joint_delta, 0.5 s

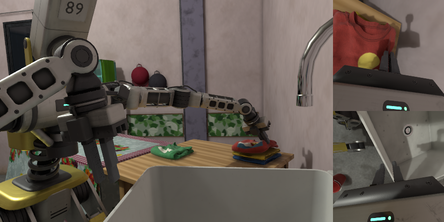R joints 76 44 -52 118 -91 110 -31, 394 -161 233, 12 12 -99, 97 18 14, 22. L joints 77 73 -91 38 83 -45 -121, 444 779 89, 34 47 -81, 94 -14 31, 4. Torso joints 308. Base. Camera 749 -485 400, -56 82 -12, 83 55 -5

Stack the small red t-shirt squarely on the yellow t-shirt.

L472485508477526526491498 B500500500
